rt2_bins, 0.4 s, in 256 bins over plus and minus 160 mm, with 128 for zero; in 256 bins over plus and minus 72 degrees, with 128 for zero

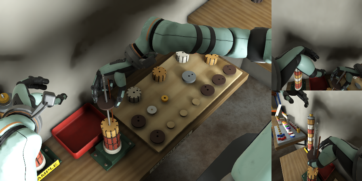R 455 63 243, -29 56 -77, 87 48 2, 24, tips 13 13 104, 13 63 106, 6 37 54. L 469 181 380, 8 -81 -57, -100 -9 -1, 40, tips 13 -13 104, 18 -65 105, 4 -66 105. Base. Camera 32 378 949, 44 -43 -79, -71 -70 -2

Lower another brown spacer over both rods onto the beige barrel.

0 128 128 67 128 128 128 225 128 128 128 128 128 128 128 128 128 128 128 128 128 128 128 128 128 128 128 128 128 128 128 128 128 128 128 128
